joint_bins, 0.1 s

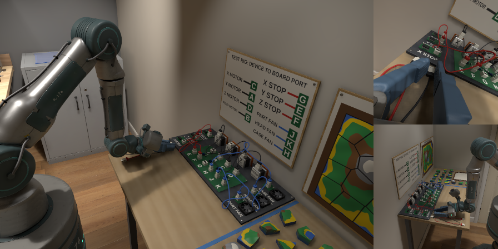R joints -50 47 135 -158 71 -7, 459 382 22, 82 45 -35, 51 -85 13, 15. Torso joints 159. Base. Camera 431 -500 628, 9 87 -49, 100 -8 5

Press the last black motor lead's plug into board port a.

127 126 128 134 127 128 1 128 128 128 128
